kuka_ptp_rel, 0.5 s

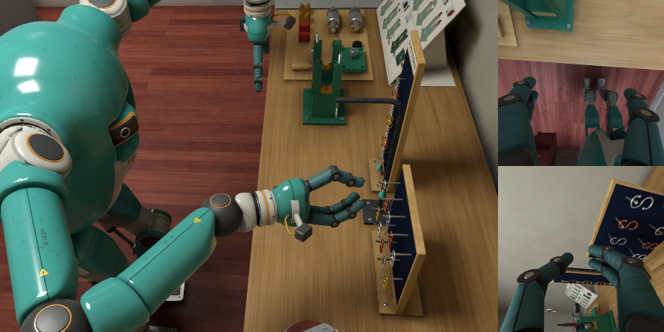R joints 71 87 -55 126 -8 -40 -94, 622 -224 275, 95 30 -9, -2 -24 -97, 22, tips 0 -20 145, 12 19 146, -12 19 146. L joints 103 74 -57 117 -76 100 -21, 434 200 228, 0 0 -100, 0 -100 0, 126, tips 0 75 145, 12 -74 147, -12 -74 147. Torso joints 411. Base. Camera 514 -759 940, -9 66 -74, 100 7 -6

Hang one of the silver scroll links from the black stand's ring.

R: PTP_REL {A1 1.82, A2 -5.71, A3 -6.39, A4 2.94, A5 2.57, A6 -15.93, A7 -22.24}
R: GRIP(22.5)
